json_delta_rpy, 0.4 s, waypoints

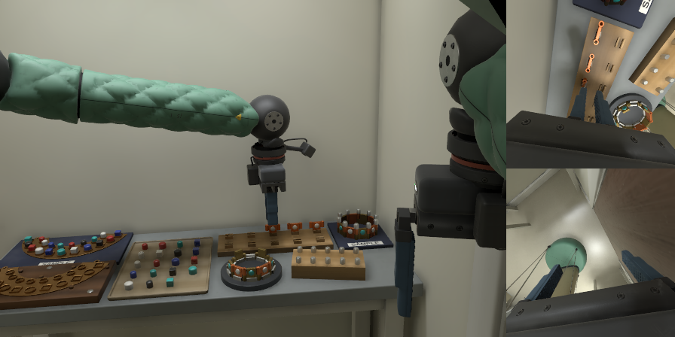R 354 -413 1018, 0 0 -100, 0 -100 0, 110. L 822 -119 882, 0 0 -100, -94 -35 0, 16. Base. Camera -13 -324 1256, 92 26 -30, 26 -96 -6

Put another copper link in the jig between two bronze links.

{"right": {"position": {"x": -0.4, "y": 0.2, "z": 0.0}, "rotation": {"roll": 0.0, "pitch": -0.1, "yaw": 0.0}}, "left": {"position": {"x": 15.5, "y": 2.4, "z": -5.1}, "rotation": {"roll": 0.0, "pitch": -0.1, "yaw": -3.2}}, "base": {"forward": 0.4, "left": 0.5, "turn_left": 0.0}}
